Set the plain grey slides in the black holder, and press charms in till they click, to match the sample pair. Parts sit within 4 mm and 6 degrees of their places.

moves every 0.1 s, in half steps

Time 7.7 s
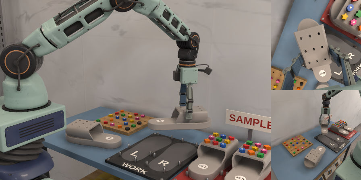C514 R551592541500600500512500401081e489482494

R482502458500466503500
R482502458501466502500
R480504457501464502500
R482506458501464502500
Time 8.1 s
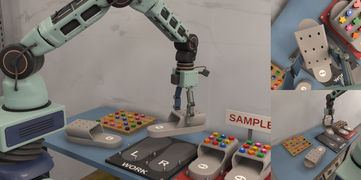C514 R547593532500600501538501407081e487479486

R483506460498466501500
R482508458498466501500
R480510459500464500500
R482512458500464500500
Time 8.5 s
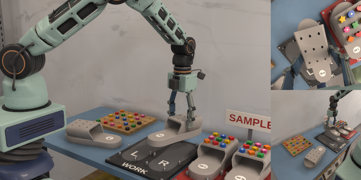C514 R543595524500600500558500419081e485477479

R483512460500466503500e494500461
R486512467500472503500e497504464
R487512472500478500500
R491510482500484500500
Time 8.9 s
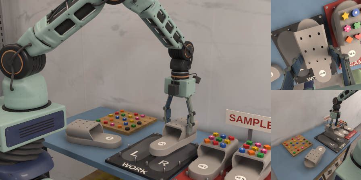C514 R540598516500600500576500435081e484477472

R493508488500490500500
R498504494
R500500497500498500500
hold
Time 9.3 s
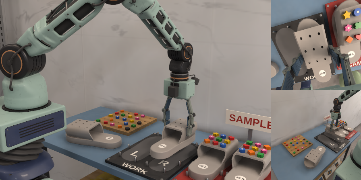C514 R539599515500600500578500438081e484477471

hold
R498512501
R497524503
R497530503
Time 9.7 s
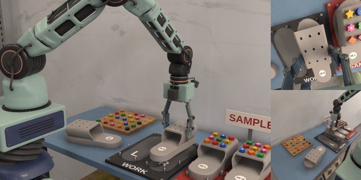C514 R539603515500600500578500437081e485478472

R498528501
R500524500
R500522500
R500518500
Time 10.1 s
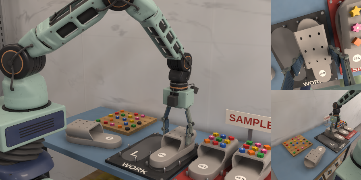C514 R539608515500600500578500437081e487481473

R500514500
R500506500
hold
hold
R500500500500500500527
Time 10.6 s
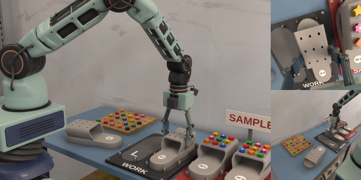C514 R539610515500600500578500437081e488482473

hold
hold
hold
hold
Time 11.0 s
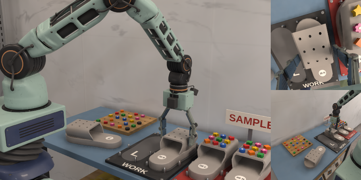C514 R539610515500600500578500437109e488482473

hold
R500492500
R500476500
R494460502500498500500
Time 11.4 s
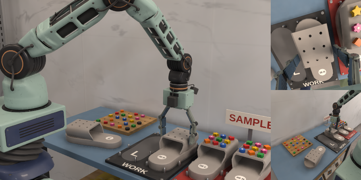C514 R539607515500600500578500437109e487481473

R485450507500492500500e478472489
R470456514500482500506
R455474521500472500500
R442490526500466503500
